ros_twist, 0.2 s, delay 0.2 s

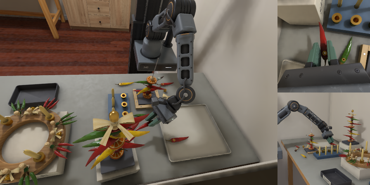R 631 -115 884, 25 -66 -71, -94 -35 -1, 18. Base. Camera 854 -262 1392, -59 18 -78, 13 98 13

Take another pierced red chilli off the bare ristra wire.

twist: {linear: {x: 0.001, y: -0.001, z: -0.070}, angular: {x: 0.00, y: 0.00, z: -0.02}}
gripper: {position: 0.015}
cmd_vel: {linear: {x: 0.000, y: 0.000}, angular: {z: 0.00}}
